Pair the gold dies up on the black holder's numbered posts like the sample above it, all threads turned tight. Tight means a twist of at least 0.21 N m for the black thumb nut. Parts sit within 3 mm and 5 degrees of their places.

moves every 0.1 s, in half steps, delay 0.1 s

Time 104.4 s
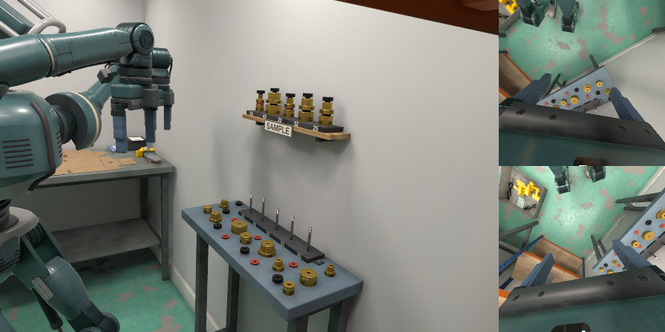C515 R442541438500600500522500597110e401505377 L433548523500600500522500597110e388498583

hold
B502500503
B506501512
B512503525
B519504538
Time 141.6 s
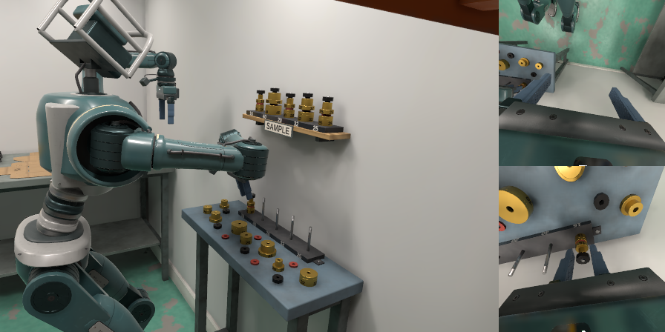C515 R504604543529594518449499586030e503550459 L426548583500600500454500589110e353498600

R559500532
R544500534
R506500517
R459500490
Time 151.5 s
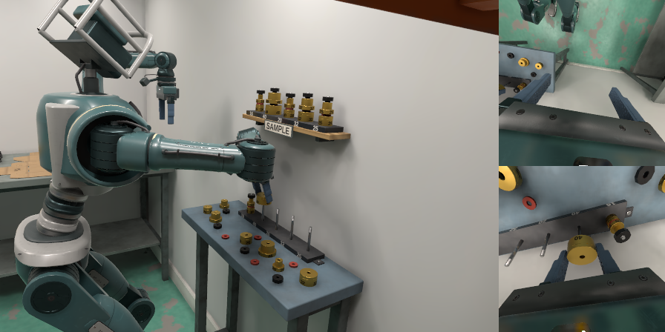C515 R518601529529594518449499586051e506546443 L426548583500600500454500589110e353498600

R500570500
R500564500
R500544500
R500520500
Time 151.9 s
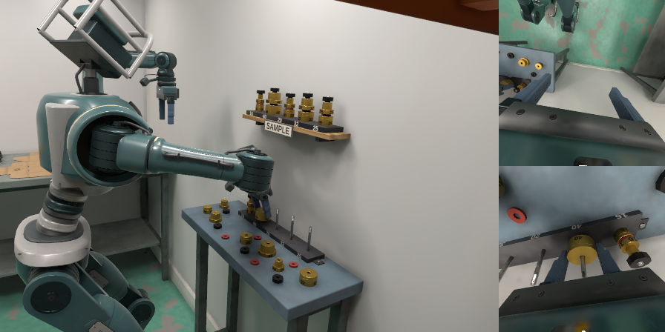C515 R518615529529594518449500586051e505553444 L426548583500600500454500589110e353498600

hold
hold
R500500500500500500510
R500500500500500500509
hold
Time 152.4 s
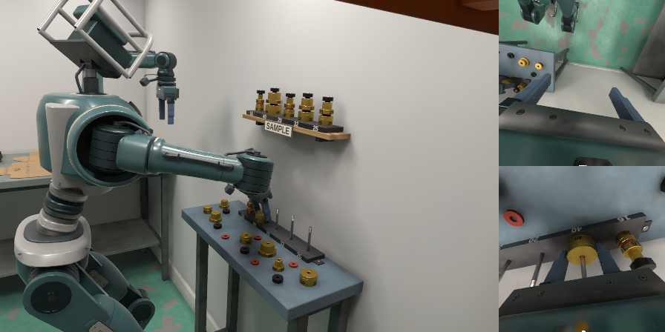C515 R518616529529594518449499586051e505554444 L426548583500600500454500589110e353498600

R500500500
R496500498
R477494486
R457490472
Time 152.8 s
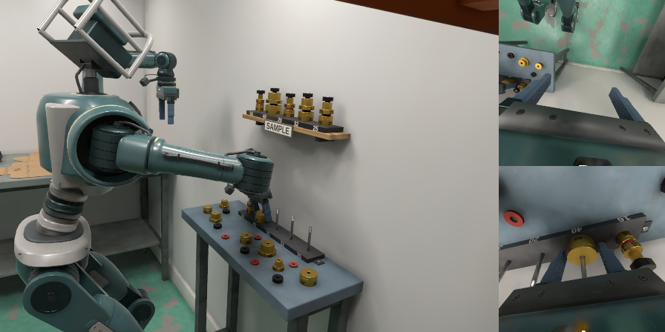C515 R518616529529594518449499586060e505554444 L426548583500600500454500589110e353498600

R442490456
R434494447500500500477
R433500438
R435506437
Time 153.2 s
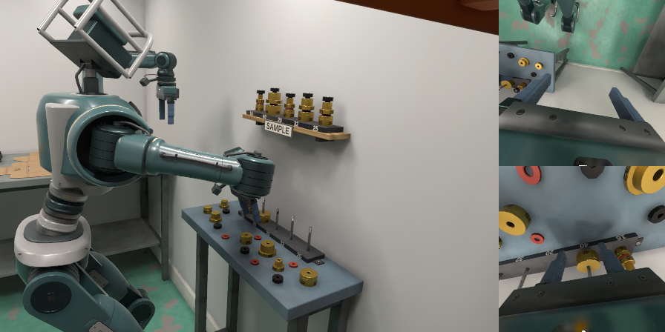C515 R507614520529594518449499586059e505553436 L426548583500600500454500589110e353498600

R439510434
R443512434
R451510443
R463508459
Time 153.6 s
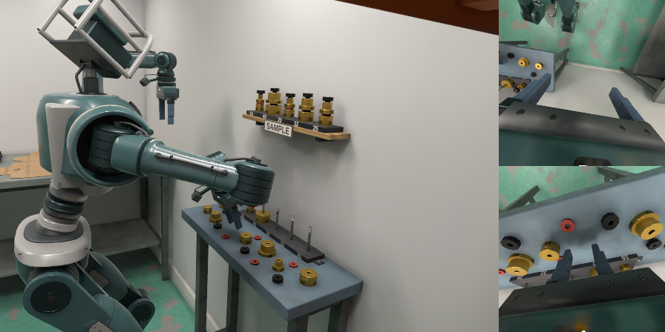C515 R494615506530594518449499586037e504554426 L426548583500600500454500589110e353498600

R480504479
R495502491
hold
hold
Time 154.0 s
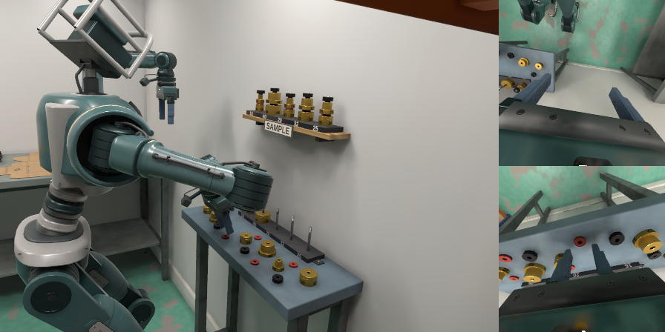C515 R489616501530594518449499586037e503555422 L426548583500600500454500589110e353498600

R500514500
R500524500500498500500
R500526500
R501518502
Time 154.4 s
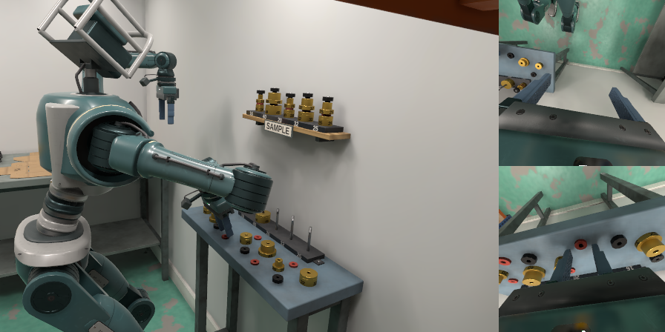C515 R489619501529594518448500586037e503557422 L426548583500600500454500589110e353498600

R500510500
R500504500500500500462
hold
R500500500500502500500
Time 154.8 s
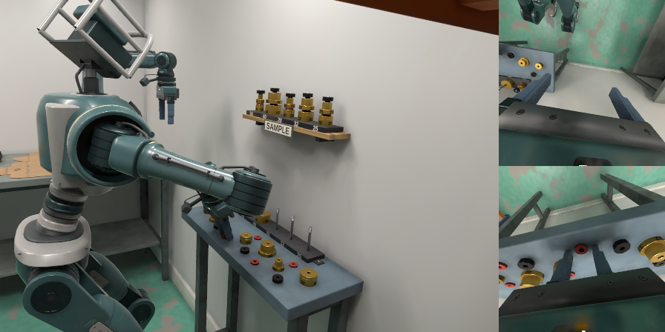C515 R489621501529594518448499585032e502558422 L426548583500600500454500589110e353498600

hold
hold
hold
hold
R505472504
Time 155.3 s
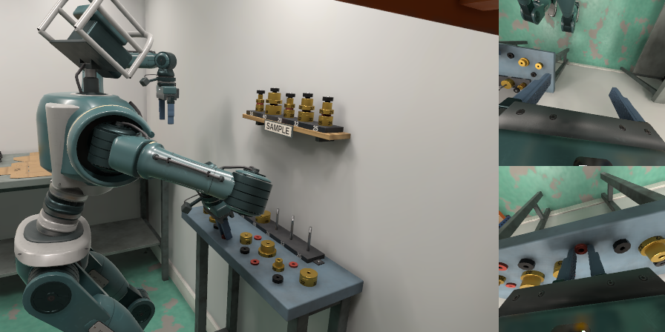C515 R489621501529594518449499586022e502558422 L426548583500600500454500589110e353498600

R515444509
R535434523
R554438535
R565442545
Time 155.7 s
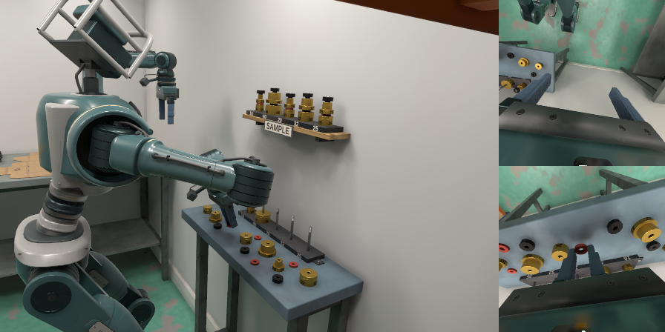C515 R494611504529594518449499586022e503553422 L426548583500600500454500589110e353498600

R569444547
R568446545
R569448547
R563462557
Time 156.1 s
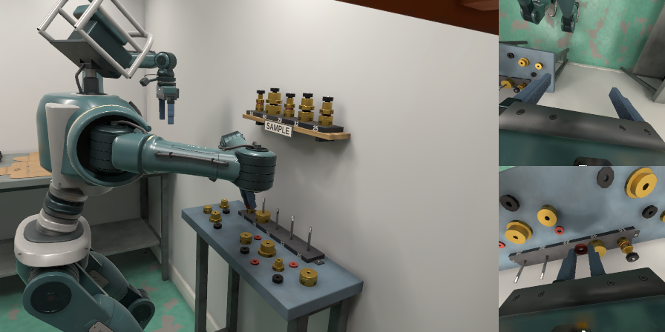C515 R509599514529594518449499586022e505547428 L426548583500600500454500589110e353498600

R554476565
R537494564
R521506553
R507510531
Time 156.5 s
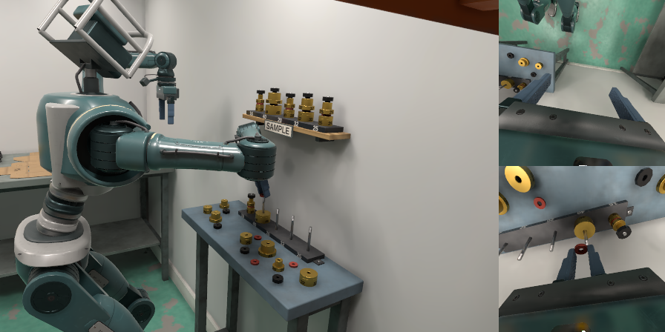C515 R518595527529594518449499586022e506544440 L426548583500600500454500589110e353498600

hold
hold
hold
hold
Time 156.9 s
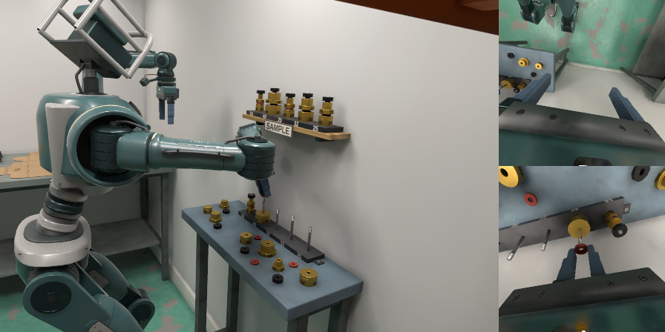C515 R519596529529594518449499586022e506545444 L426548583500600500454500589110e353498600

R502510499
R502520499
R503538501
R500550500
R500560500
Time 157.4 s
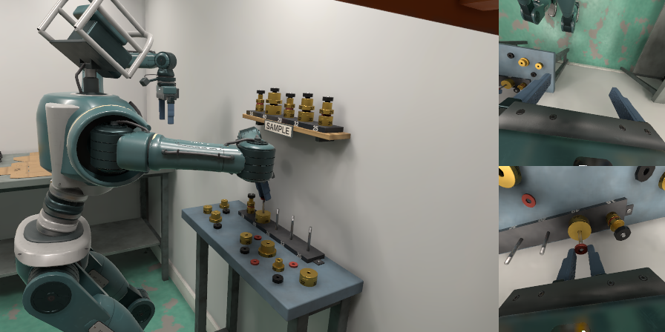C515 R519600529529594518449499586022e506547444 L426548583500600500454500589110e353498600

R500558500
R500536500500500500500
R500512500
R500500500
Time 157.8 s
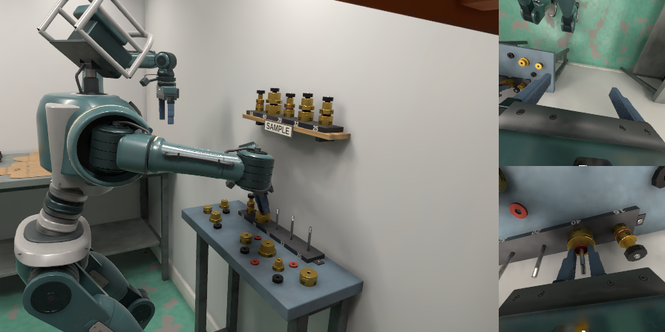C515 R519611529529594518449499586022e505552444 L426548583500600500454500589110e353498600

hold
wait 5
R500498500500500500510
R500498500500500500509
hold
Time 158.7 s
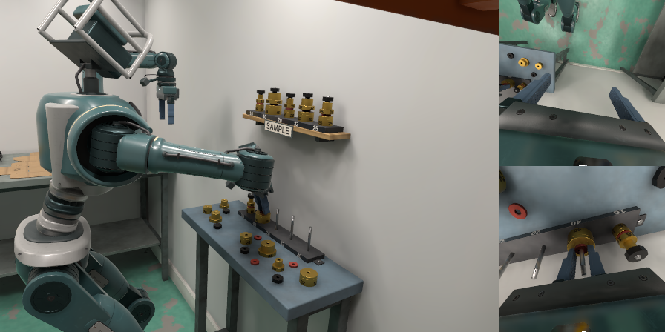C515 R519611529529594518449499586024e505552444 L426548583500600500454500589110e353498600

hold
R489496490
R471490471
R465488447500502500522
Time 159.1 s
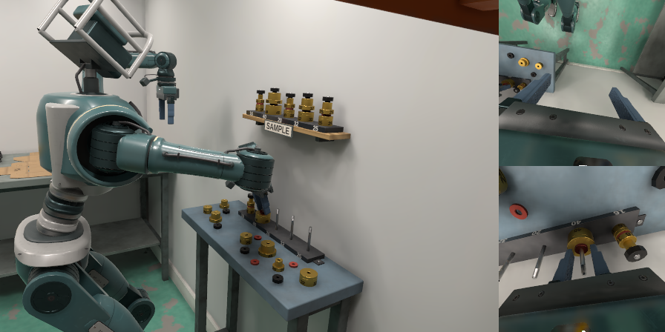C515 R517610528529594518449499586031e505551441 L426548583500600500454500589110e353498600

R477492425500504500500
R494500410500506500500
R507506404498506501500
R514508404498506501500
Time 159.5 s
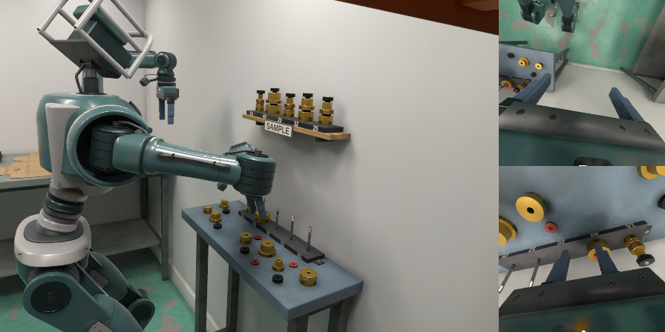C515 R514609514530594518451499587052e505551429 L426548583500600500454500589110e353498600

R515508406
R515508406500506500500
R515508406500506500500
R514508416500506500500
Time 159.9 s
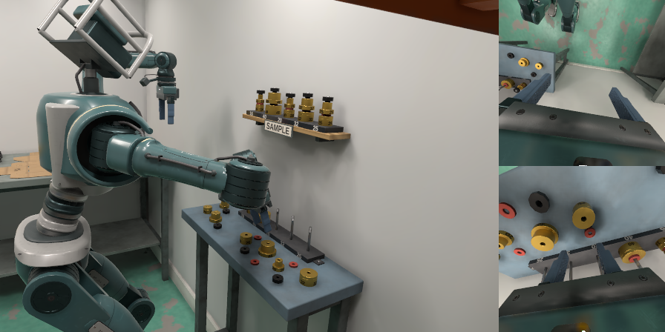C515 R517610494530594516454500589053e500550410 L426548583500600500454500589110e353498600

R512506432
R508504455498502501500
hold
hold
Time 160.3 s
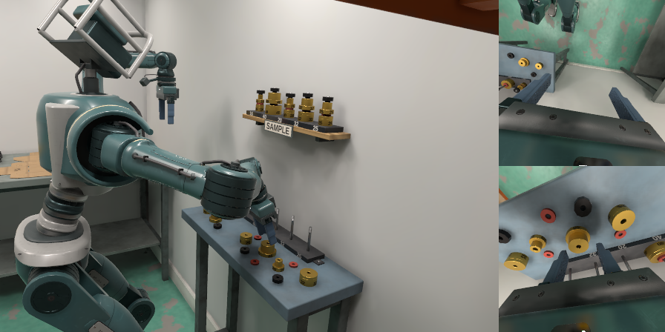C515 R520612479531594515457500590053e493549397 L426548583500600500454500589110e353498600

hold
hold
R500514500
R501526502500498500500
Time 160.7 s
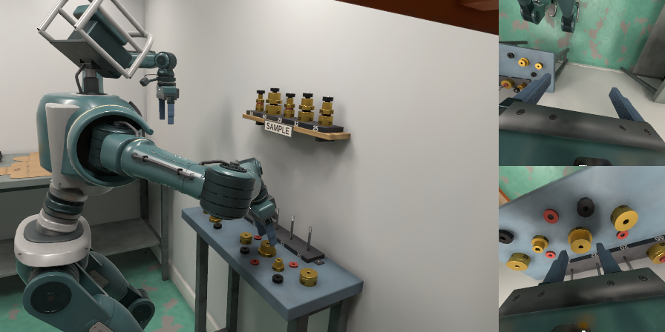C515 R520612479531594515457500590053e493549397 L426548583500600500454500589110e353498600

R501530502e503502505
R502524499500500500460
R500514500502502499460
R499510498500502500460
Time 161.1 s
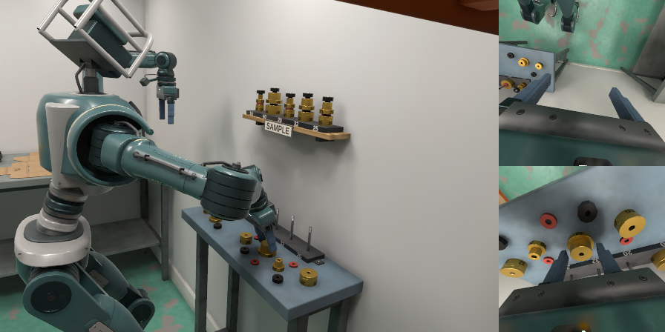C515 R520617479531594515456500590050e493550397 L426548583500600500454500589110e353497600

R500502500500500500460
R500502500
hold
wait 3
R499472510
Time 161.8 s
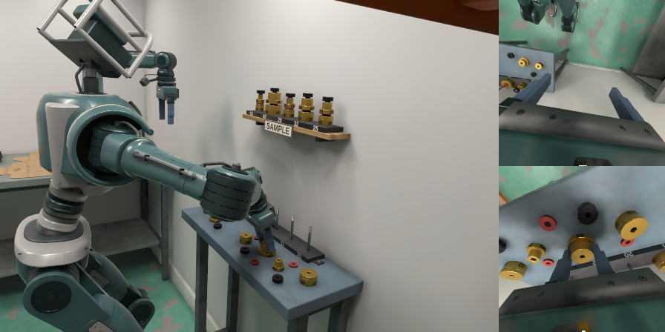C515 R520618479531594515457500590039e493550397 L426548583500600500454500589110e353497600

R498442523
R495428553500496500500
R492434578500494500500
R493442591
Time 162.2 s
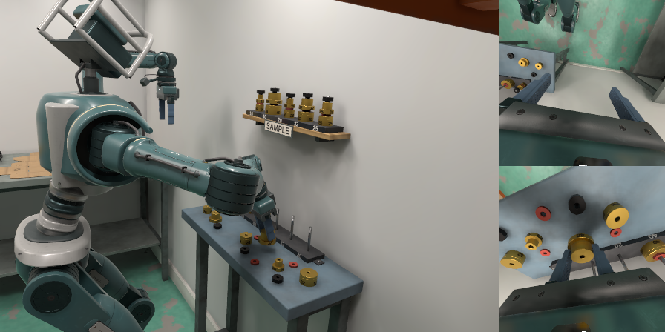C515 R519609484530594515456500590039e496548401 L426548583500600500454500589110e353497600

R492446594500496500500
R490448595500494500500
R491450597502494499500
R498460600502494499500e519478596
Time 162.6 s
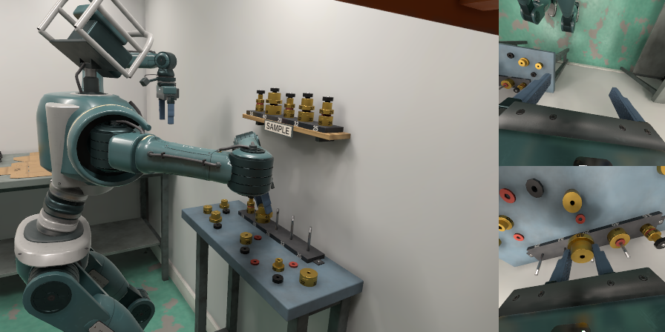C515 R517597504529594516453500588039e503545419 L426548583500600500454500589110e353497600

R503472599502494499500e511482594
R507490585e505492581
R509506565500496500500
R509510537
